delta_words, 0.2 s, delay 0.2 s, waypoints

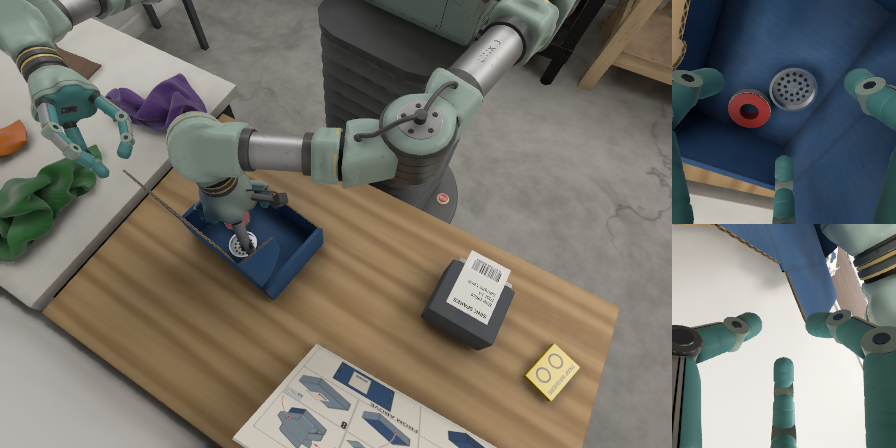R -349 454 321, 56 32 -77, 58 -81 8, 40, tips 0 -28 146, 24 14 146, -24 14 146. L -185 637 301, 0 100 0, 37 0 -93, 99, tips 0 58 147, 50 -29 147, -50 -28 146. Base. Camera 731, -1 90 43, 100 1 0

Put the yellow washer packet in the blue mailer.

R right 1 near 1 tipaway 0 close 1t500500500i500500500m500500500 L right 91 up 17 away 28 tipaway 0 open 4t500502500i502499500m498499500 B500500500
